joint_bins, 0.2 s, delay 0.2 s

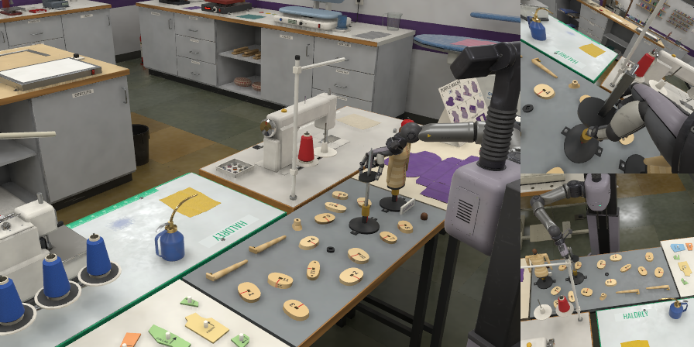R joints 93 56 81 98 92 41 -144, 556 -97 969, -12 41 -90, 97 24 -2, 34, tips 12 8 105, 12 71 105, 5 38 53, -8 36 47. Torso joints 779. Base. Camera -670 1166 1795, 75 -50 -43, -55 -83 0

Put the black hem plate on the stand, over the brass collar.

122 123 119 121 126 114 126 59 128 128 128 128 128 128 128 128 128 128 128 128 126 128 128 128
